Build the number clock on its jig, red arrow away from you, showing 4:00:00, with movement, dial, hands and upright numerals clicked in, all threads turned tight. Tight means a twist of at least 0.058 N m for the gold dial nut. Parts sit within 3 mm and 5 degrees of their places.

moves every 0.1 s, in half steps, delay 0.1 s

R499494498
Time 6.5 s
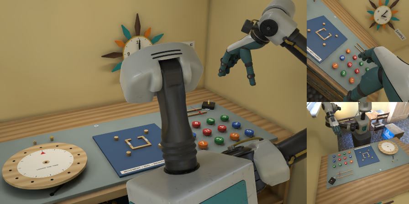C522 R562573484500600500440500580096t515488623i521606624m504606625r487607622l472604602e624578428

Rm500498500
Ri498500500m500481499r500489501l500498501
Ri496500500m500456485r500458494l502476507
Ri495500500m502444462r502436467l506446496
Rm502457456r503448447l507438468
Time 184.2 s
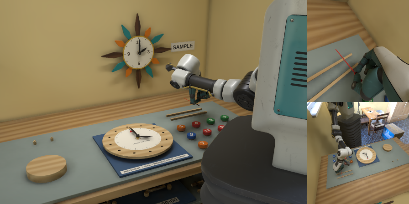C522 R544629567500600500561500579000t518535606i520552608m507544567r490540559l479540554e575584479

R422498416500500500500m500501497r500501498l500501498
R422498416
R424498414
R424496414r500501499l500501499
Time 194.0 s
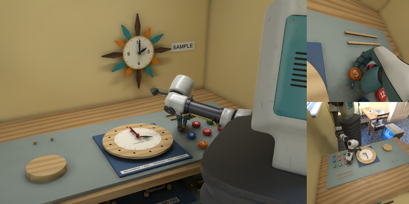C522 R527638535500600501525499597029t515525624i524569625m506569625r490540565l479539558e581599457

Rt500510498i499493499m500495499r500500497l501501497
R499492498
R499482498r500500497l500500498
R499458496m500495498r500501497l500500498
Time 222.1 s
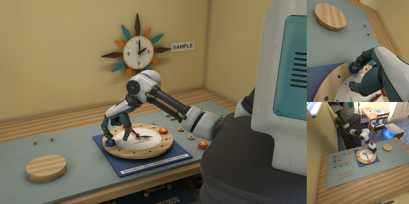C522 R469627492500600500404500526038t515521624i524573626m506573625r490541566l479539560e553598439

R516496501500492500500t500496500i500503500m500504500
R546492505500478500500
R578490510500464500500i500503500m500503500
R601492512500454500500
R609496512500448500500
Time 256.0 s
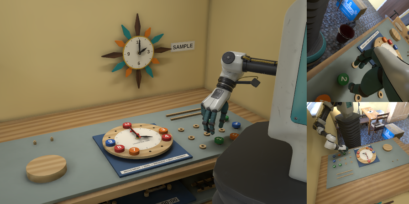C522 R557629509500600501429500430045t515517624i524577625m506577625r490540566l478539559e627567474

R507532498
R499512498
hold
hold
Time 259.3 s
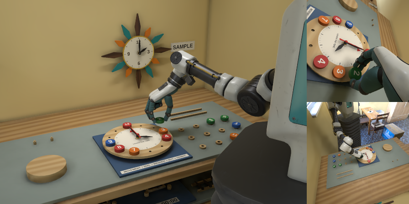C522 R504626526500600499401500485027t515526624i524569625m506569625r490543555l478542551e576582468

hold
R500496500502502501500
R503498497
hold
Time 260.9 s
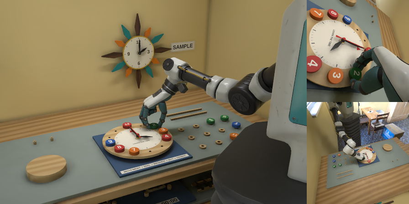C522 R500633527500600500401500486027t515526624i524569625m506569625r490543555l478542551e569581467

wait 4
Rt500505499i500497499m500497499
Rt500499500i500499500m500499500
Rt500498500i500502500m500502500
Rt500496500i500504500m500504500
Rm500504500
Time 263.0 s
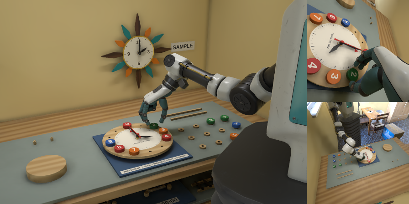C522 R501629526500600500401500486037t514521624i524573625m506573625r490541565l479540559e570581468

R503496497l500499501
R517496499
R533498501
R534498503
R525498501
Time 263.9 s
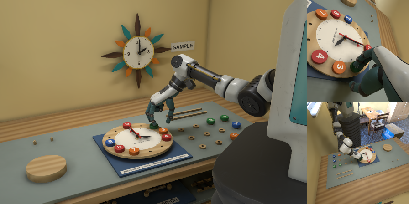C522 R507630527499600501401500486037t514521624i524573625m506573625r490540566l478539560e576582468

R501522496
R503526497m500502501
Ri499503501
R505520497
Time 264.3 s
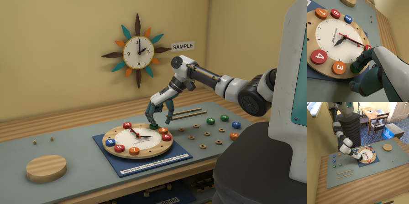C522 R506630527498600501401498486035t514521624i524571624m506571624r490540566l478539560e576582468

R505502497i499504502m500504502
R503482497i500505502m500504502
R501478498
Ri500501500
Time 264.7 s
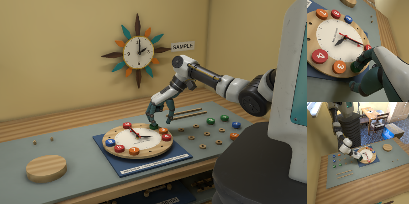C522 R507630527499600501401499486039t514521624i523574626m506574626r490540566l478539560e577582468

Ri500498499m500499499
hold
hold
R530492511500504500500t501496500i500503500m500503500
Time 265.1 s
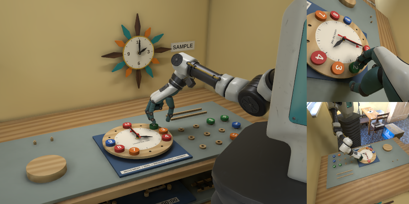C522 R507628527499600501401500486038t514521624i523574625m506574625r490540566l478539560e576582468

R563490526500508500500
R595490539500512500500
R605494542500512500500
R608494543500512500500
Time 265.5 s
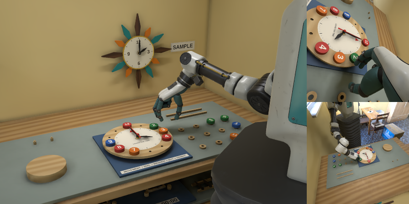C522 R517627532500600501400500490044t515517624i523576625m506577625r490540566l478539560e586581471

R606496543500512500500
R606496544500512500500
R608496545500514500500
R608498545500514500500
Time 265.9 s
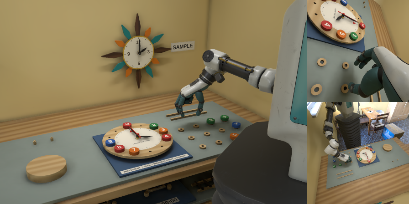C522 R538627541500600501400500499045t515517624i523576625m506577625r490540566l478539560e604576476

R601506541500512500500
R570526526500508500500
R538544513
R512538501
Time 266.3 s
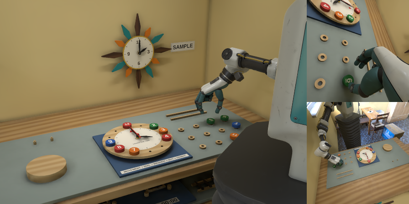C522 R557629550499600501400499507045t515517624i523577625m506577625r490540566l478539560e614569478

hold
hold
hold
hold
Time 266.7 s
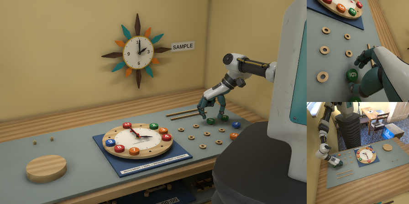C522 R559634550500600501400500507045t515517624i523577625m506577625r490540566l478539560e612570478

R499512498t500512500i500489500m500488500
R498528499i500488500
R496526499t500505500i500495500m500495500
Rt500503499i500500499m500499499r500500499l501500499
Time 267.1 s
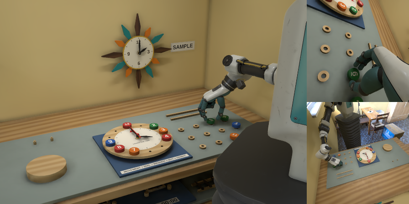C522 R559637550500600500400500507029t515525624i524569625m506569626r490540566l478539560e610571478

Rt501508498i500499499m500498498r500500497l501500497
Rt501511498i499496499m500496498
Rr500500497
R501494496i499494499m500495499r500500497l501500497
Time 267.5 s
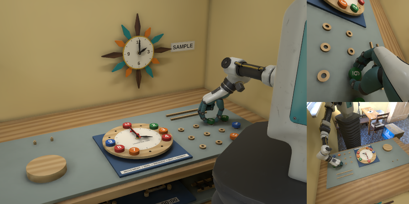C522 R558639551500600501400500507028t515526624i524569625m506569625r490540564l479539557e608572478

R501490496t500509498m500494499
R499480496r500500497
R498452493t500510498r500500497l500500498
R491430487
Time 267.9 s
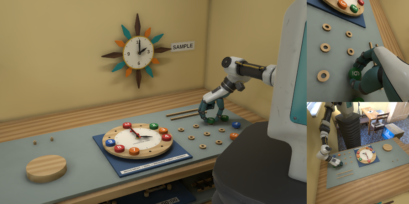C522 R558637551500600501400500507027t515526624i523568625m506568625r490540561l479539555e609571478

R469432462
R442456434498500499500m500495498r500501498l500501499
R425478412
R420490409
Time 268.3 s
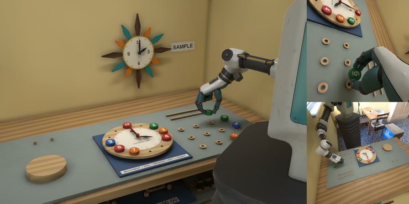C522 R553626544500600501400500507027t515526624i523568625m506568625r491540558l479539553e618569477

R420496409r499501499l500501499
R419498411
R419498411
R417498410r500502499l500501499
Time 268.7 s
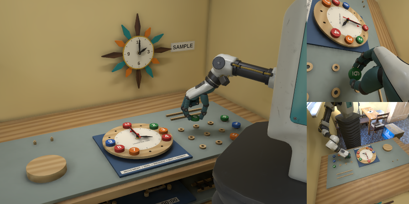C522 R537625527500600500400500507027t515526624i523568625m506568625r490541557l478541552e618577471

R418498408
R418498408
R419496411
R417496410
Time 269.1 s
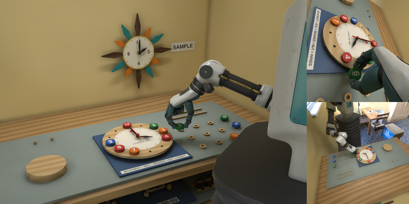C522 R521626509500600500400500507027t515526624i523568625m506568625r490543556l478542551e606591459

R417496410
R419498411
R428498417
R439500431
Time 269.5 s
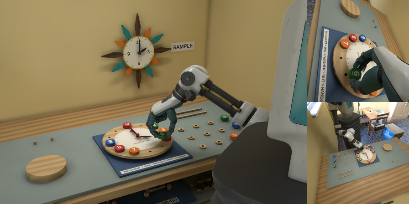C522 R505625492500600500400500507027t515526624i523568625m506568625r490543556l478542551e586600442

R463500456
hold
hold
hold
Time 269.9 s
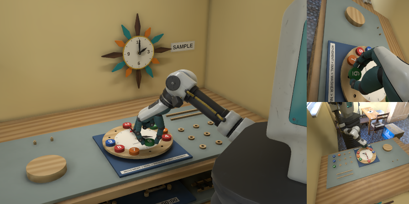C522 R496626482500600500400500507027t515526624i523568625m506568625r490543556l478542551e575602432

R501496498500502500500
R499498496500500500500
R499508496500496500500
R501520496500492500500
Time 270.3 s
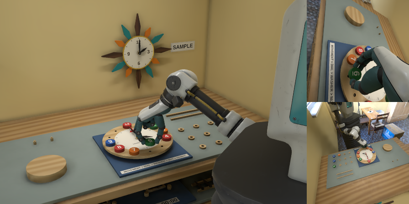C522 R497626483500600500400500508027t515526624i523568625m506568625r490543556l478542551e575602432

R502522499502492501500
R501518498
R501512498
R499508498
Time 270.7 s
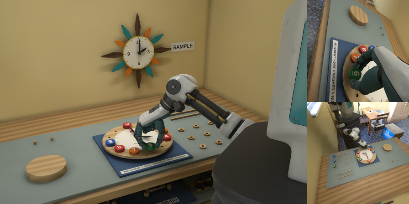C522 R497630483500600500400500503027t515526624i523568625m506568625r490543556l478542551e577602432

R499506498
R499506498
hold
hold
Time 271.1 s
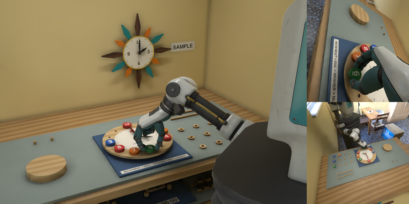C522 R497632483500600501400500503027t515526624i523568625m506568625r490543556l478542551e577603432

R501500498t501508498i500497499m500497499
Rt500503500i500499500m500499500
Rt500499500i500501500m500501500
Rt500497500i500503500m500503500
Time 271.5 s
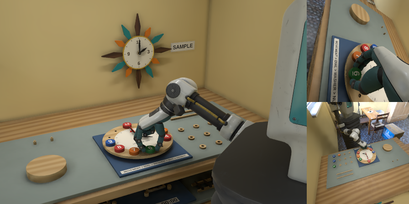C522 R497632483500600500400500503028t515526624i524569625m506568625r490543556l478542551e577603431

Rt500496500i500504500m500504500
hold
Rt500497500i500501500r500498502l500499501
Ri500501500r500497504l501498505
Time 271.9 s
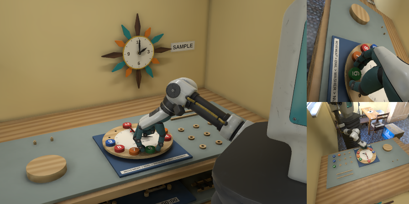C522 R497632483500600501400500503035t515522624i524572625m506572625r490543556l478542551e577603431

Rr500498506l500499504
R499492498l500499503
R499486498r500500503l501498503
R499478498r500500502l501498503
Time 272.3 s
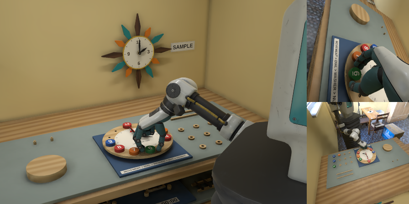C522 R497632483500600500400500503037t515521624i524573625m506573625r490540561l478540555e577603431

R501476498r500500502
R501480498r500500502l500500502
Rr500500502
Rr500500502
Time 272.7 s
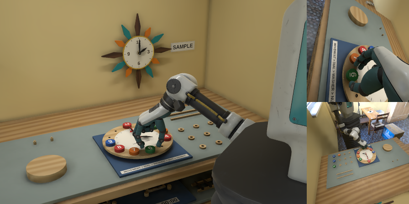C522 R497628483500600501400500503038t515520624i524573625m506573625r490540564l479538558e576602432

Rl500501501
hold
hold
hold
R499498498
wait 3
R518498497
R534498497
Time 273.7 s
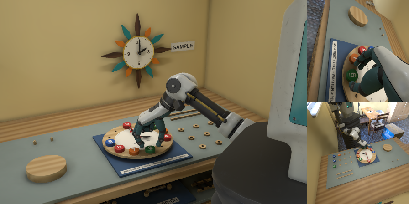C522 R497628483500600500400500503038t515520624i524573625m506573625r490540566l478539559e576602432

R538498498
R528498497
R511502497
R503508497
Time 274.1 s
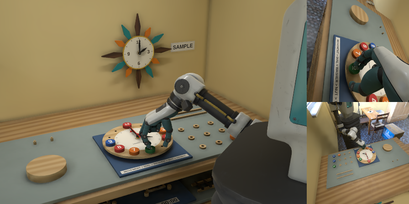C522 R503629482499600501400499503038t515520624i524573625m506573625r490540566l478539559e583603433

R499512498
R499518498m500501500
R501522498
R502526499499500498500i500502501
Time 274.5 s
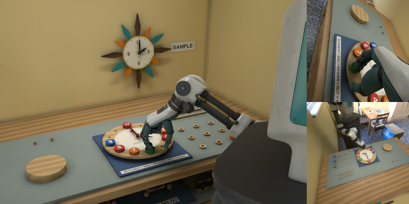C522 R503630482499600501400499503036t515520624i524572625m506571625r490540566l478539559e584603433

Rm500504501
R502522499i500503502m500504502
R502502499i500504502m500505502
R502482499
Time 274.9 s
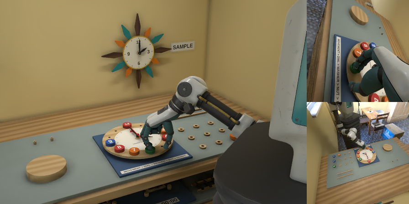C522 R503630482497600501400497503036t515520624i523571624m506571624r490540566l478539559e585603433

R501480498i501504501m500504501
Ri500501500m500501500
R499492496i500499499m500498499
Ri500498499
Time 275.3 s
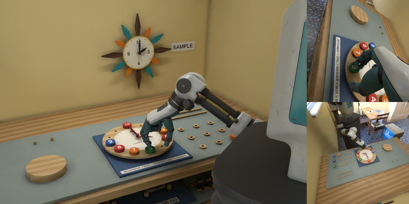C522 R503628482499600500400499503040t515520624i524575626m506576626r490540566l478539559e584603433

hold
hold
R526494511500520500500t500496500i500503500m500503500
R553492525500542500500
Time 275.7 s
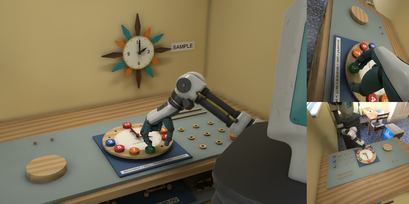C522 R503628482500600500400500503038t515520624i524573625m506574625r490540566l478539559e584603433

R578492534500560500500t500497500
R587494539500568500500
R590496540500572500500
R590498542501574498500
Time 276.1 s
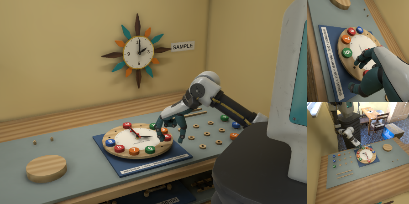C522 R516627489499600500407500538045t515517624i524576625m506577625r490540566l478539559e598604434

R590498542501574498500
R590498542501574498500
R590498542502572499500
R589498544502574499500
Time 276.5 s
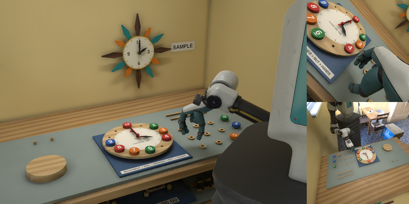C522 R534627497499600500437500577045t515517624i524576625m506577625r490540566l478539559e613601435

R590496542500574500500
R589496544500574500500
R592498543501574498500
R590500542501574498500
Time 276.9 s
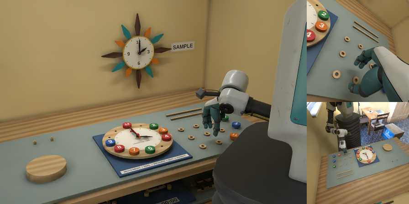C522 R553626506499600500482500598045t515517624i524576625m506577625r490540566l478539559e626595440

R590502542501574498500
R582508540501568498500
R558526529500550500500
R531544515500528500500
